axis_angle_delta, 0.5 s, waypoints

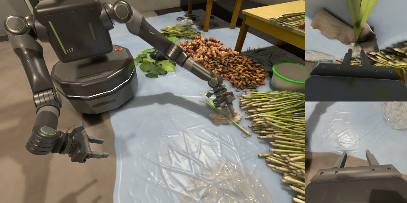R 612 -17 179, -10 62 -78, 99 16 0, 60. L 583 645 38, 69 14 -71, -21 98 0, 26. Camera 989 112 708, -71 18 -68, 33 94 -9

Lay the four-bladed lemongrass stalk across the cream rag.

right position: 0.0 0.0 0.0; rotation: 0.64 -0.74 -0.18 0.1
left position: -3.4 -0.8 8.9; rotation: 0.62 0.72 0.32 0.3; gripper: 6.6
